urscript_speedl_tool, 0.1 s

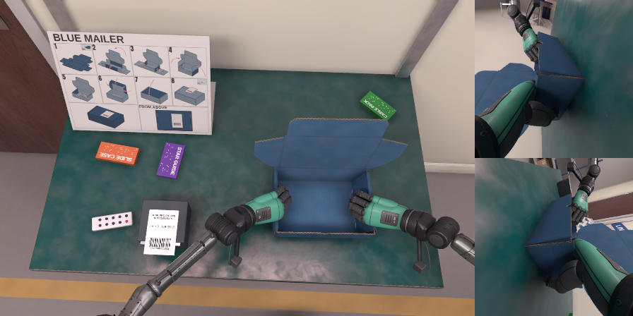R 339 1045 316, -11 79 60, -99 -15 2, 30, tips 15 24 124, 21 70 126, 4 69 125, -13 70 122, -28 72 109. L 89 1035 332, 12 75 65, -99 15 1, 4, tips 15 -47 122, 21 -65 124, 3 -67 125, -13 -69 122, -28 -72 109. Base. Camera 1848, 0 91 40, 100 0 0

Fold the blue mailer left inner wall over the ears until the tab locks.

speedl(in_tool([0.000, 0.000, 0.000, 0.00, 0.00, 0.00]), a=5) # right
rq_move(176) # right
set_thumb([0.000, 0.000, 0.000]) # right
set_index([0.000, 0.000, 0.000]) # right
set_middle([0.000, 0.000, 0.000]) # right
set_ring([0.000, 0.000, 0.000]) # right
set_little([0.000, 0.000, 0.000]) # right
speedl(in_tool([0.004, -0.005, 0.005, 0.00, 0.00, 0.00]), a=5) # left
rq_move(255) # left
set_thumb([-0.018, 0.091, 0.058]) # left
set_index([0.002, -0.050, 0.016]) # left
set_middle([0.001, -0.025, 0.006]) # left
set_ring([0.000, 0.000, 0.000]) # left
set_little([0.000, 0.000, 0.000]) # left
set_base([0.000, 0.000, 0.00])
